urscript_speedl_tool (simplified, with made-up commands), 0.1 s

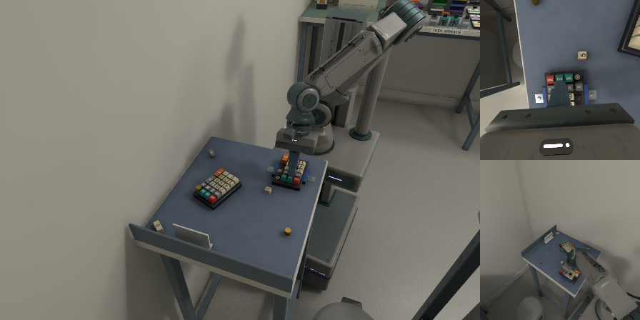R 128 665 695, -11 95 -29, -93 1 36, 0. Base. Camera 1563, -3 66 75, 100 4 0

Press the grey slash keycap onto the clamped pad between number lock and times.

speedl(in_tool([0.024, -0.001, -0.076, 0.00, 0.00, 0.00]), a=5)
rq_move(255)
set_base([0.000, 0.000, 0.00])
